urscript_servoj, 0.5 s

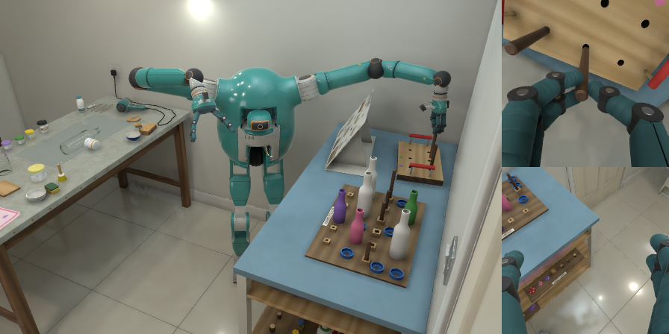R joints 115 88 -74 119 -95 60 -46, 532 -201 349, 72 27 -65, 35 -94 0, 126, tips 0 -75 146, 12 74 147, -12 74 147. L joints 109 116 -108 57 -75 86 139, 262 782 188, 3 10 -99, -100 2 -3, 3, tips 0 10 145, 12 -10 147, -12 -10 147. Torso joints 466. Base. Camera 1930 -146 1037, -86 5 -51, 7 100 -1
servoj([2.0110, 1.5429, -1.2911, 2.0771, -1.6560, 1.0410, -0.7949]) # right
rq_move(0) # right
set_thumb([0.000, -0.075, 0.146]) # right
set_index([0.012, 0.074, 0.147]) # right
set_middle([-0.012, 0.074, 0.147]) # right
servoj([1.9086, 2.0305, -1.8772, 0.9931, -1.3140, 1.5058, 2.4307]) # left
rq_move(248) # left
set_thumb([0.000, 0.010, 0.145]) # left
set_index([0.012, -0.010, 0.147]) # left
set_middle([-0.012, -0.010, 0.147]) # left
set_torso([0.466])
set_base([0.000, 0.000, 0.0000])

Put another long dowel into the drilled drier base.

servoj([1.8702, 2.0282, -1.9295, 1.0199, -1.2604, 1.4282, 2.4362]) # left
rq_move(255) # left
set_thumb([0.000, 0.005, 0.143]) # left
set_index([0.012, -0.006, 0.145]) # left
set_middle([-0.012, -0.005, 0.145]) # left
